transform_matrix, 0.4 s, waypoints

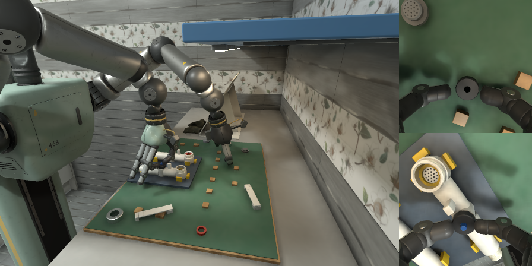R 442 10 55, 1 1 -100, -50 -87 -1, 20, tips 0 -21 128, 23 92 138, 0 17 129, -23 90 140. L 640 165 18, 23 15 -96, 28 -96 -8, 30, tips 0 25 129, 23 -100 132, 0 -23 130, -23 -101 131. Base. Camera 684 -533 397, -20 91 -37, 98 20 -2
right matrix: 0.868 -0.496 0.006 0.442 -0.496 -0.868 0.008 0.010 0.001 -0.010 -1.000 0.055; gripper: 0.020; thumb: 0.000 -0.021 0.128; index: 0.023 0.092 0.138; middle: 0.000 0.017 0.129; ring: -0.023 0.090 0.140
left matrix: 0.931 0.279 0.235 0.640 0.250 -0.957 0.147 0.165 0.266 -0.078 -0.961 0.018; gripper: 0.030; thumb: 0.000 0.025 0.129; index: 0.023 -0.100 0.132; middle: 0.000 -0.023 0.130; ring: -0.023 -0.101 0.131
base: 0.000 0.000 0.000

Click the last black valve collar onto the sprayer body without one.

right matrix: 0.873 -0.487 0.003 0.442 -0.487 -0.873 -0.001 0.010 0.003 -0.001 -1.000 0.041; gripper: 0.005; thumb: 0.000 -0.019 0.127; index: 0.023 0.091 0.139; middle: 0.000 0.010 0.127; ring: -0.023 0.091 0.139
left matrix: 0.932 0.279 0.233 0.641 0.250 -0.957 0.147 0.164 0.264 -0.079 -0.961 0.016; index: 0.023 -0.103 0.129; middle: 0.000 -0.023 0.131; ring: -0.023 -0.103 0.128
